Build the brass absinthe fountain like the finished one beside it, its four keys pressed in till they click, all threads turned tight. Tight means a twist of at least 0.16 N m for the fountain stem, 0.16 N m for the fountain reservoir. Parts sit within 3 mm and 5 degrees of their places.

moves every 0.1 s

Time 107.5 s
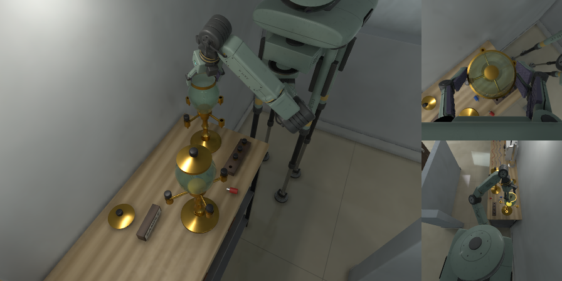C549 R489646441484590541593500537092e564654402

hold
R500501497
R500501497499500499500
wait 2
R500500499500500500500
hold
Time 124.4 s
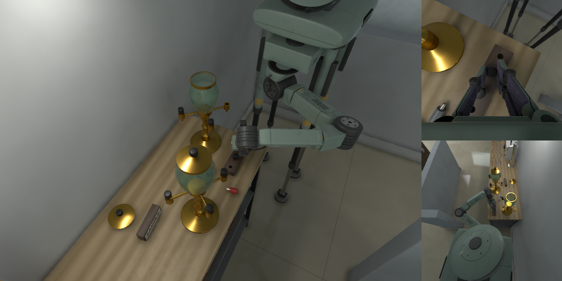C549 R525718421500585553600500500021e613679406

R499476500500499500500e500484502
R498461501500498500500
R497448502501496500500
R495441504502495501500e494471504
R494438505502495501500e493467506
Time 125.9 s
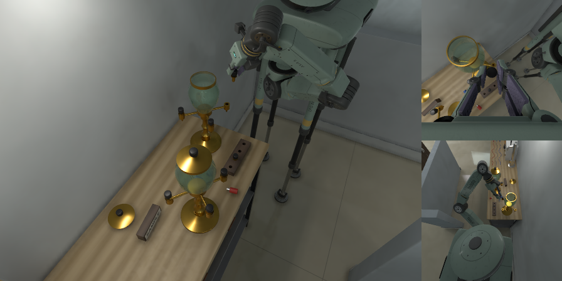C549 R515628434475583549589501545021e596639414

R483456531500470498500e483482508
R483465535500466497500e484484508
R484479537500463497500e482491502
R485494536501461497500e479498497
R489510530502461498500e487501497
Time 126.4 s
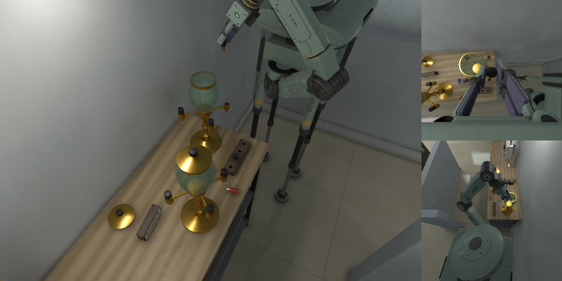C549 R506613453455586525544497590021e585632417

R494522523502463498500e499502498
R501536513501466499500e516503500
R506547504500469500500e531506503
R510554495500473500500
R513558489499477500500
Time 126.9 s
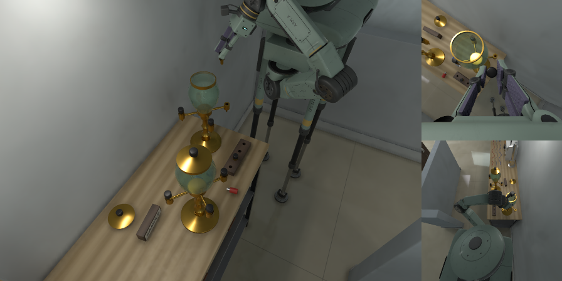C549 R506631459449586497488497599021e596635417

R515559485499481500500
R516556483498484500500
R514549484498488500500
R512540487498491500500
R508527492499495500500
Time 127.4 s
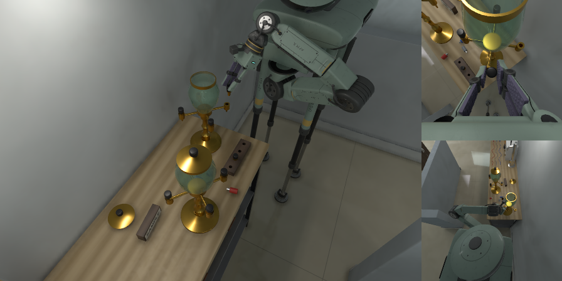C549 R514662451452585478457499590021e613646418

R504516495500497500500
R502508498
hold
R500499500
hold
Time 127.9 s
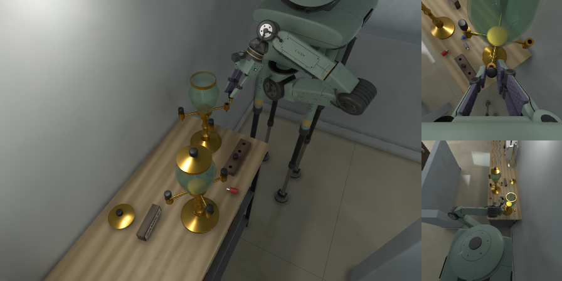C549 R516667449452585476455499589021e615648418

hold
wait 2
R499500499
R497500498
R495500498e495499497
R495501497e495500497
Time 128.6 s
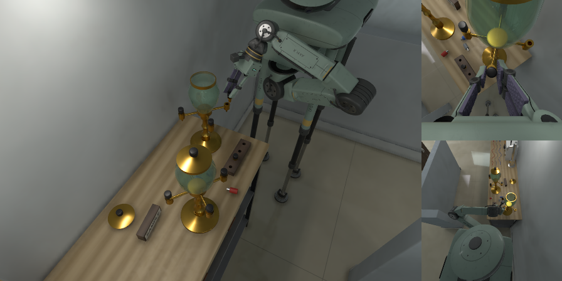C549 R514667449452585477455499589021e614648417

R495501497
R496500498
R496501498
R496502498
R498504499
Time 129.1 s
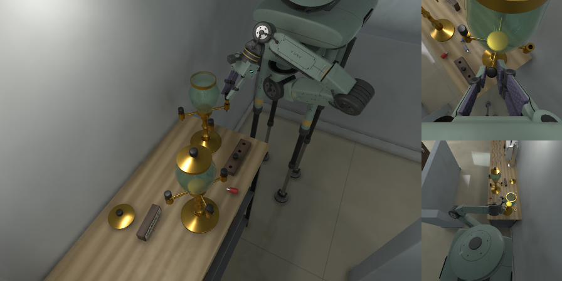C549 R512667447452585477455499589021e612648416

R499505499
R500505500
R500505500
R500505500
R500505500
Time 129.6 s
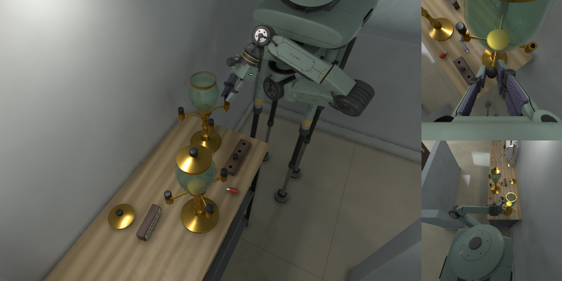C549 R512670447452585476455499589021e613649416

R500505500
R500505500
R500505500
R500505500
R500504500
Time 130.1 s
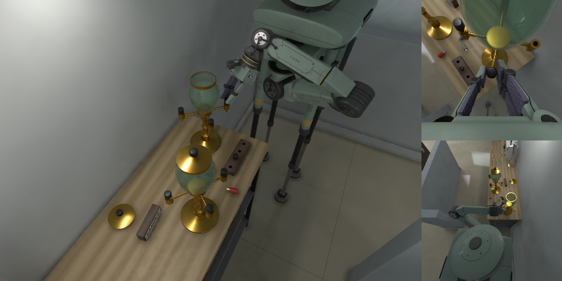C549 R512673447452585476455499589021e613650416

R500504500
R500505500
R500506500
R499507500
R499509500500500499500
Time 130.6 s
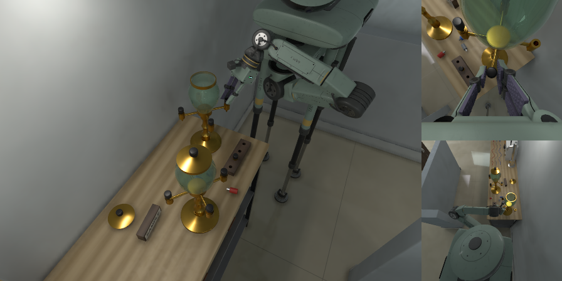C549 R512673447452584476455499589021e614650416

R499500499
hold
hold
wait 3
R500499500
R500498500
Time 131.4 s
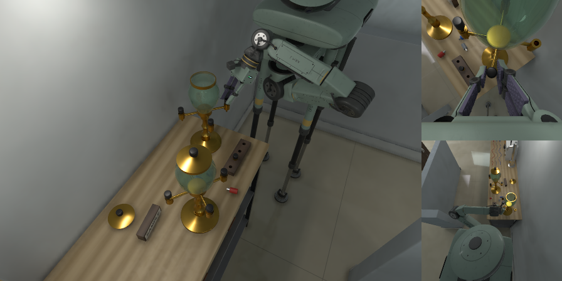C549 R512673447453585476455500589021e613650416

hold
hold
R500499500500500500511
hold
hold
hold
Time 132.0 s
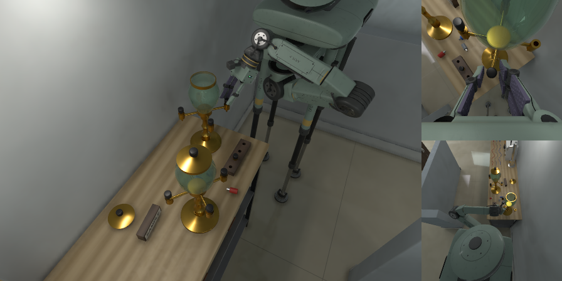C549 R512673447453585476455500589032e613650416

hold
hold
R505494503
R509486505
R509479506499501501500
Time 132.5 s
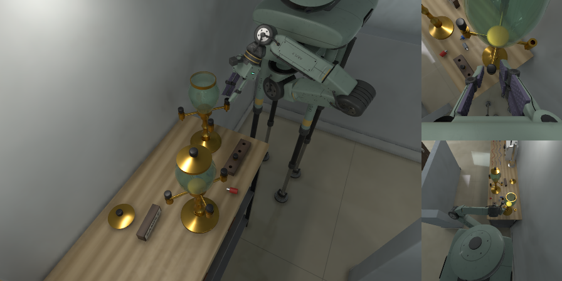C549 R514669448452585476455500589032e614649417

R505474506498503501540
R496466505497504503540
R484461503496504505540
R475460498495501506540
R470465492496496507540e476480500
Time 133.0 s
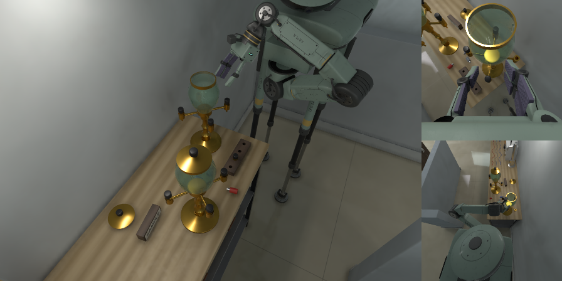C549 R508649449445579472458503591057e609641419

R469473489498493507540e467489491
R472481488499493506540e466494489
R480488491500494504540e477495494
R489493495500496502540e490495500
R496497498499498501532
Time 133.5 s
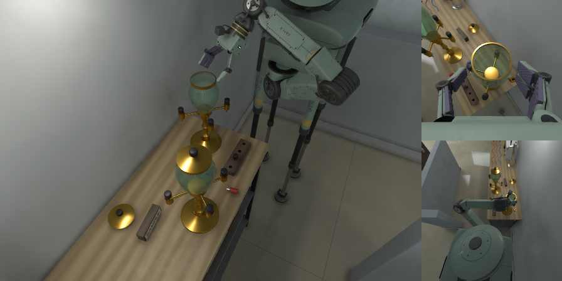C549 R497641445443575466449500586101e596636416

R499499499
R500500499500500501500
hold
hold
hold
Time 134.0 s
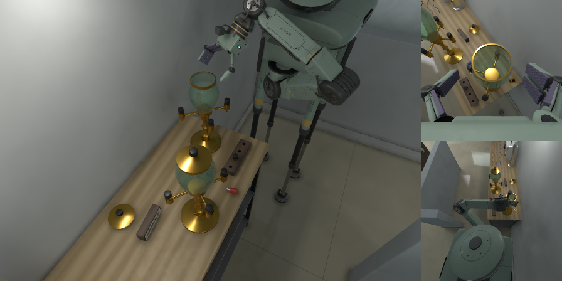C549 R496641445442574466449500586120e596636416

R495503498
R490506495500501500500e488506491
R487509492e481511486
R485510491500500500462e484509489
R488507493
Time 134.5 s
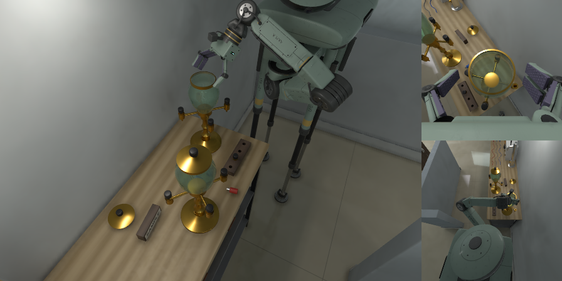C549 R491645442442574466450500586120e590639412

R493504496
hold
hold
hold
hold
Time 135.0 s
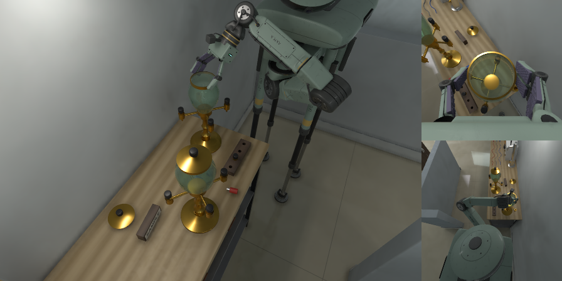C549 R489646441442574466449500586091e589640412

R500500500500511500500
R500500500500524500500
R500500499500537500500
R500500499500547500500e478562470
R500500499500553500500
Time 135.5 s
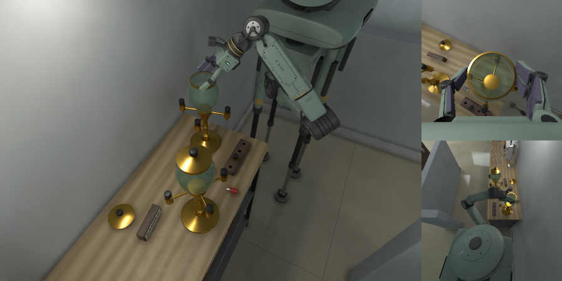C549 R489646440433574507511500599091e585660401

R500500499500554500500
R499501499500551500500e464527492
R499501499500547500500e477503499
R500501499500536500500e490490502
R500501499500527500500e495485503
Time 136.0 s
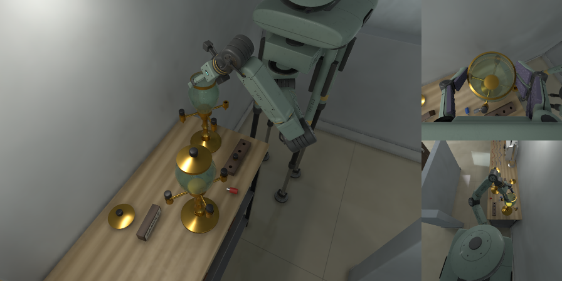C549 R489646440462574555582500557091e569672397

R500501500500522500500e496481504
R500501499500520500500e495482504
R500501499500520500500e494481505
R500501500499520500500e488484505
R500501499499520500500e486484506
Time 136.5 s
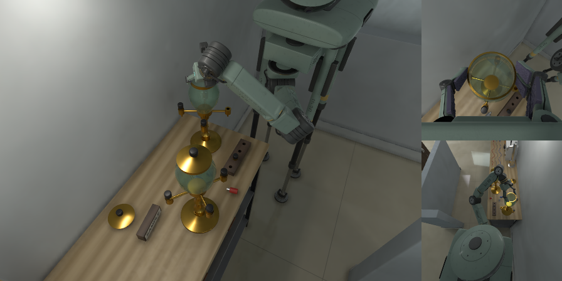C549 R489646440486574566598500520091e565663399

R500500499499520500500
R500500500499519500500e482487506
R500500500500518500500e496471511
R500500500500511500500e503474510
hold
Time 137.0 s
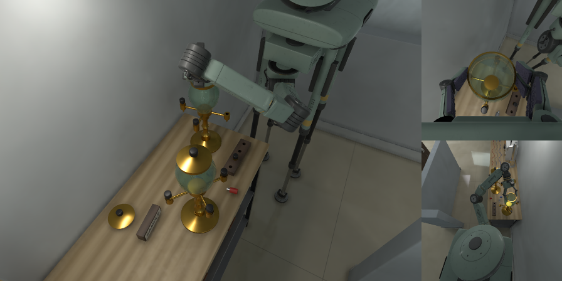C549 R489646440505574567600500493091e560653403

R500500499499501500500
hold
R500500499500500500514
R500501499500492500500
R500500500500482500500
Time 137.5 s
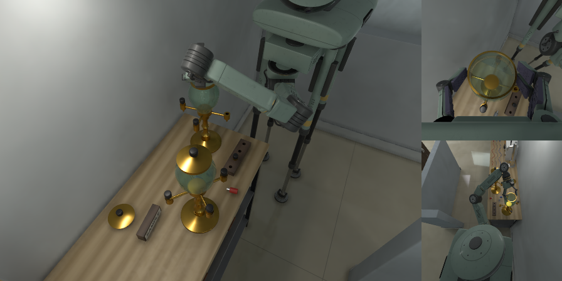C549 R489646440499574567600500502100e562653403

R501499501500471500500
R501500500500462500500
R500500499500456500500e561497507
R500500500500458500500e549504506
R500500500500466500500
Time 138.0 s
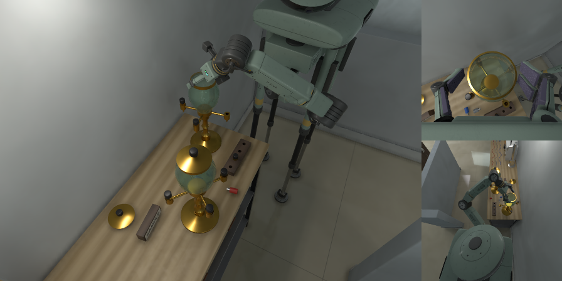C549 R489646440456575550575500566105e589651405

R500499500500477501477e528496509
R500499500500496501500
R500500500500514500500
R499501499500525499500
R499501499500531500500
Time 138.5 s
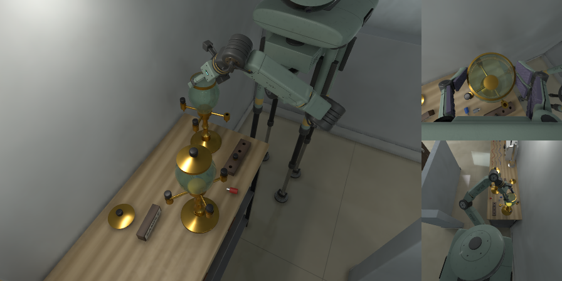C549 R489646440459574553579499561092e587653404

R499501499500533501500
R499501499500533501500
R500500501500494500500
R501500501
hold
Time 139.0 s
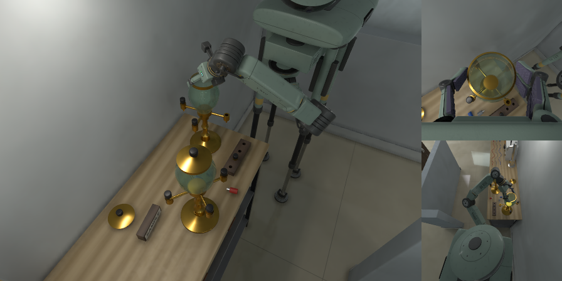C549 R489646440469574559588499547092e580656401

hold
hold
R502500501499506500500
R501500501500511500500
R500500499500509500500
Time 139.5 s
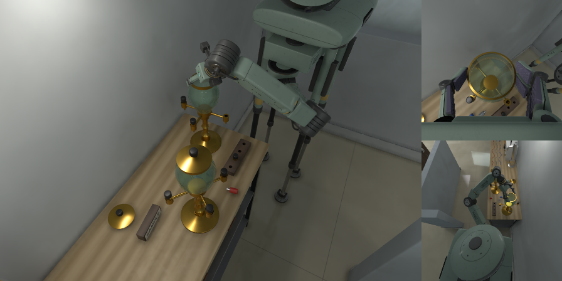C549 R489646440475574563592499539092e577656401

hold
hold
R500499499499501500513
hold
hold
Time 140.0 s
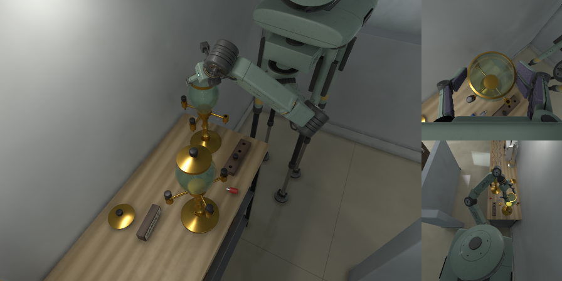C549 R489646440476574562593499538099e575656401

R500499500500500500500
hold
hold
hold
R500493500
R501485499
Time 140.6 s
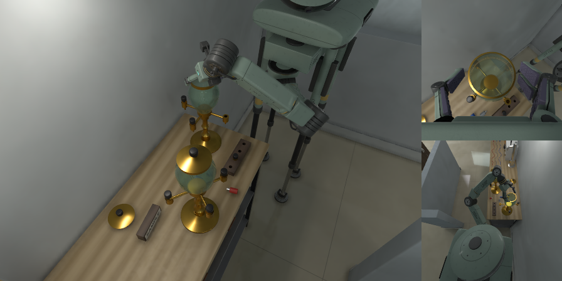C549 R489645440475574562593499538105e575656401

R504487496500498500500
R509494490501495500500
R517505480502491500500e528506500
R523514471503486499500
R529523466503483498500
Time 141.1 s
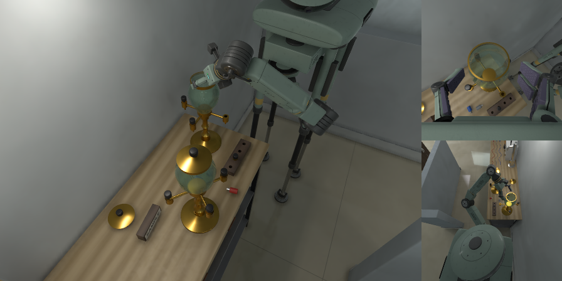C549 R496644431467573560586497550105e585657402

R531529466501482498460
R531536468500482497460
R530541472499483496460e548523512
R526546479497485496460e543522514
R522551484496487496460e539524515
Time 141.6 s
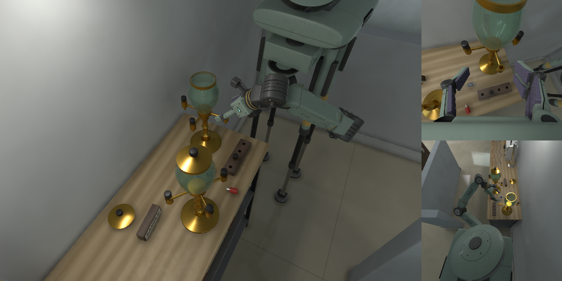C549 R512664416454575547566493575084e611670407

R518555489495490496460e534524515
R514555493494492496466
R512556497493493496500
R510554499493494496500
R507547500495495496500
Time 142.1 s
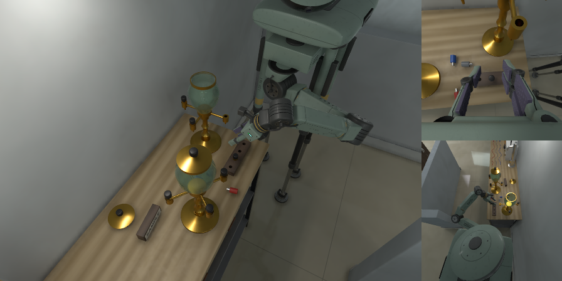C549 R519695412452582531553499585041e627684415

R504538500496497497500
R503526500
R502516500499499499500
R500506500
hold
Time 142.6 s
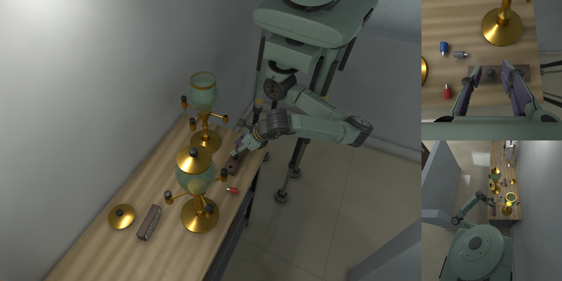C549 R521707412454585526550500587041e630690417

R500500500
hold
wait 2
R500506499
R500513499
R499519499
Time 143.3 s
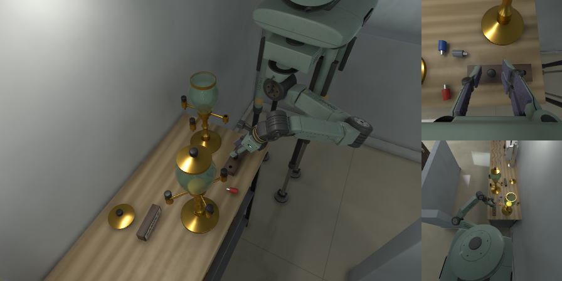C549 R521710412454585526550500587041e630691417

R500521500500500500471
R500516500
R500510500
hold
hold
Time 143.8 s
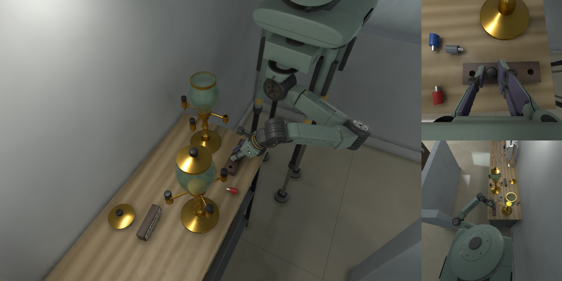C549 R521717412454585526550500587025e631696418

R500500500
hold
hold
R500491500
R500480500500501500500
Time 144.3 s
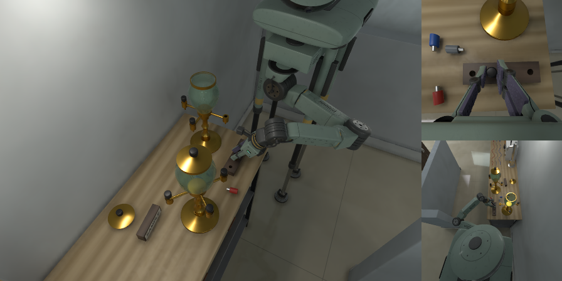C549 R521716412454585526550500587021e631695418

R502467501499505500500
R503456502499510500500
R504447503499515500500
R503446505499519500500e480469486
R501446509499523500500
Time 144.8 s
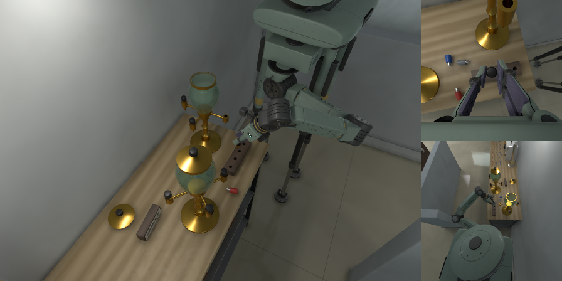C549 R522695413459585532564502577021e624682413

R498448513499525500500
R492453517499521499500e468469486
R486459520500516499500e473458495
R481469520501507499500e482462501
R480480516503498500500e487476501
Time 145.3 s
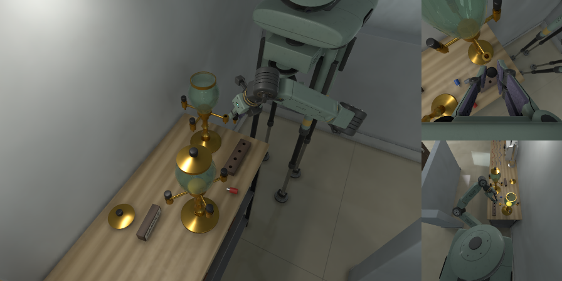C549 R517668422474586543587502549021e609662408

R485492510503495501500e494491500
R491500506502496501500
hold
R499501501500499500500
hold
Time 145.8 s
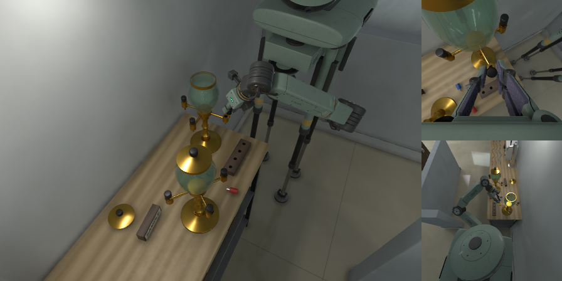C549 R512667426471585544584501554021e608660408

hold
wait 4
R499500502
R497501504
R496501505
R497501505
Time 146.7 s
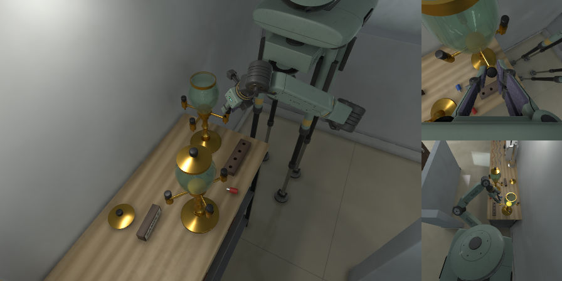C549 R511667427471585544584501554021e607660408

R497501505
R497501504
R498502503
R499504502
R499505501
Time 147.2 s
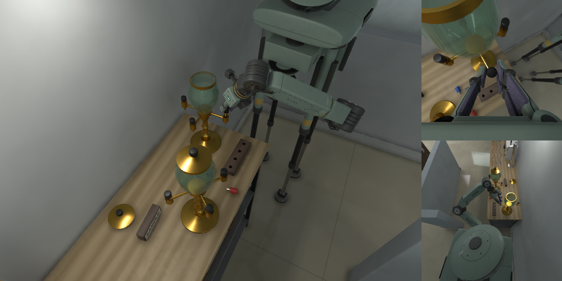C549 R510668429471585544584501554021e607660407

R500505500
R500505500
R500506500
R500506499
R500505499
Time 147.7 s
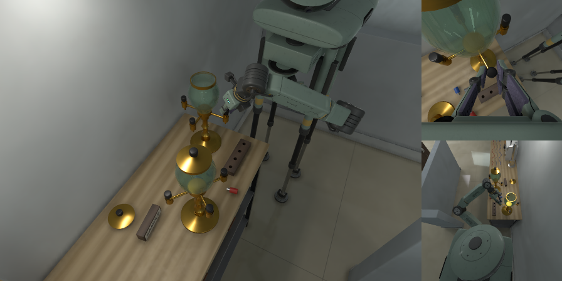C549 R510671429471585544584501554021e608662407

R500505500
R500505500
R500505500
R500504500
R500504500
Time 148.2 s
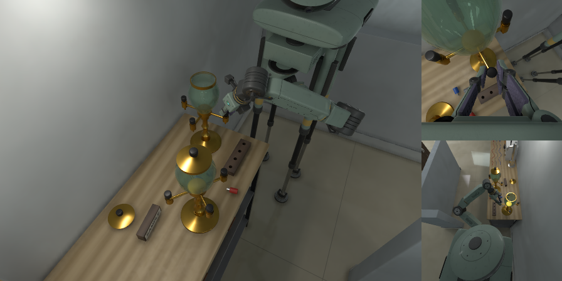C549 R510673429471585544584501554021e608663407

R500506500
R500506500
R500508500
R500500500
hold
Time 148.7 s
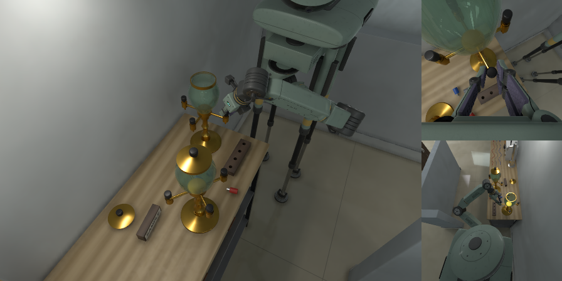C549 R510674429471585544584501554021e608664407

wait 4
R501499500
R501498500
hold
hold
R501498500500500500511
R501499500
hold
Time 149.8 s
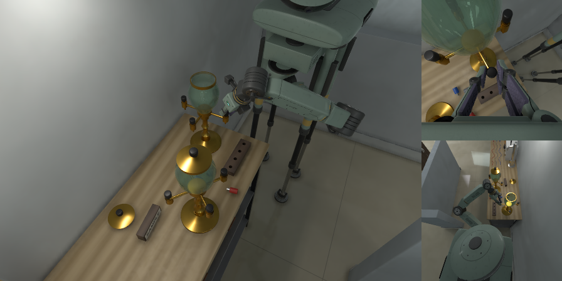C549 R510674429471585544584501554021e608663407

hold
hold
hold
hold
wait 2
R503492494
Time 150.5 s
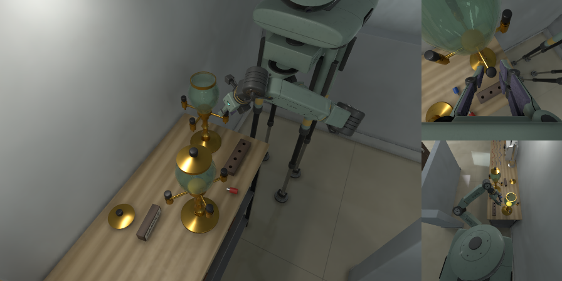C549 R510673429471585544584501554032e608663407

R505485488500499500500
R500486482498495500500
R491491478496490499516
R479497470495483498500
R468501463493477498500e490475506
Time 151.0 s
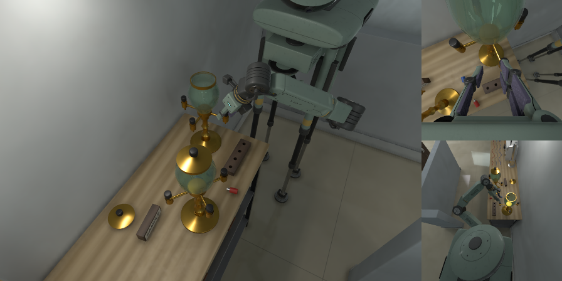C549 R507668418466587535575502567038e606657408

R461503461493474498500e481481500
R455504462494471498500e469494490
R449505465497470500500e461503485
R445505469500470502500e459504487
R443505473503470504500e462500492
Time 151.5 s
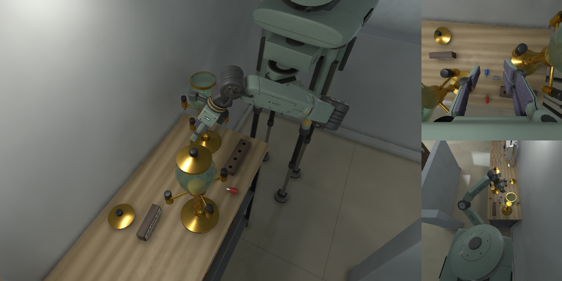C549 R482670398457590509532506595048e589654404

R444507476503471507500e465503493
R446511476503472509500e468510492
R446516475502472510500e470508494
R448520472500472510500
R451523471499472510500
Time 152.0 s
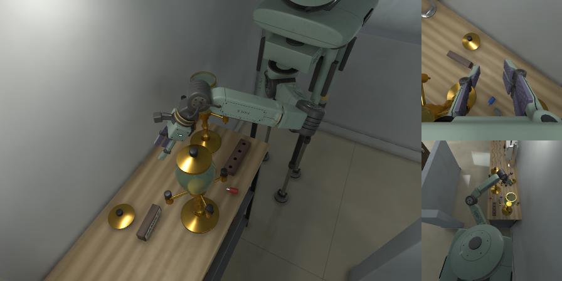C549 R453677384446583488479501598048e571655401

R456525469498473509500
R458527468497474509500
R459528468495475508500
R460530467495475507500
R463532468495475506500
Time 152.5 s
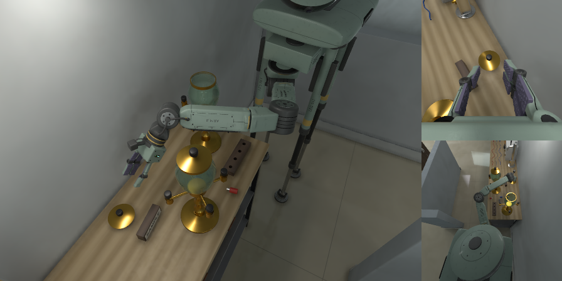C549 R430691367448574457436499577048e551657403

R466533469494476505500
R470531473494480504500
R477527480495485503500
R486521487497490502500
R493514494498495501500
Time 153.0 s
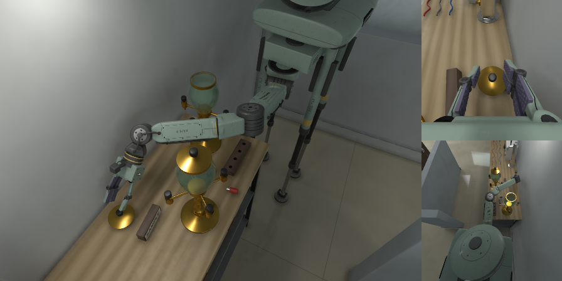C549 R416706354462567437414500552048e529665409

R497508498
R499503500500499500500
hold
hold
hold
